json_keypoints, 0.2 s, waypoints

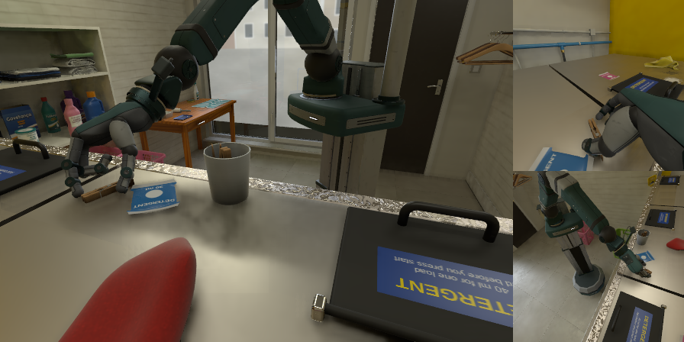R 705 381 1303, 16 65 -74, 97 -24 0, 27, tips 16 18 124, 15 76 125, 7 44 74. Camera 637 801 1489, -35 -84 -42, -92 40 -2
{"arm": {"points": [685.5, 302.9, 1391.8, 682.2, 386.8, 1302.9, 728.0, 375.4, 1303.0], "thumb": [15.6, 17.6, 124.5], "index": [15.0, 76.2, 125.3], "middle": [6.6, 43.6, 73.9]}}

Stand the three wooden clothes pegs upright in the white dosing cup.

{"arm": {"points": [688.7, 296.6, 1391.6, 686.1, 380.6, 1302.7, 731.9, 368.8, 1302.8], "thumb": [15.0, 17.5, 124.4], "middle": [6.6, 43.6, 73.4]}}
